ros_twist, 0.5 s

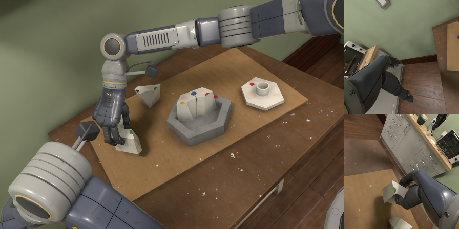R 581 -134 120, 0 0 -100, 4 100 0, 29, tips 15 24 124, 23 67 125, 6 68 125, -10 41 57, -22 41 51. L 523 175 265, 0 0 -100, -100 0 0, 96, tips 15 12 123, 21 -106 124, 4 -106 125, -13 -107 122, -28 -104 102. Base. Camera 185 305 755, 33 -61 -72, -93 -33 -14

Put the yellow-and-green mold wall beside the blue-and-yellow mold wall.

right_twist: {linear: {x: -0.142, y: -0.155, z: 0.077}, angular: {x: 0.01, y: 0.00, z: -0.65}}
right_gripper: {position: 0.014}
right_thumb: {thumb_x: 0.000, thumb_y: 0.000, thumb_z: 0.000}
right_index: {index_x: 0.000, index_y: 0.000, index_z: 0.000}
right_middle: {middle_x: 0.000, middle_y: 0.000, middle_z: 0.000}
right_ring: {ring_x: -0.002, ring_y: 0.001, ring_z: -0.001}
right_little: {little_x: 0.000, little_y: 0.000, little_z: 0.000}
left_twist: {linear: {x: -0.001, y: -0.001, z: 0.000}, angular: {x: 0.00, y: 0.00, z: 0.00}}
left_gripper: {position: 0.096}
left_thumb: {thumb_x: 0.000, thumb_y: 0.000, thumb_z: 0.000}
left_index: {index_x: 0.000, index_y: 0.000, index_z: 0.000}
left_middle: {middle_x: 0.000, middle_y: 0.000, middle_z: 0.000}
left_ring: {ring_x: 0.000, ring_y: 0.000, ring_z: 0.000}
left_little: {little_x: 0.000, little_y: 0.000, little_z: 0.000}
cmd_vel: {linear: {x: 0.000, y: 0.000}, angular: {z: 0.000}}
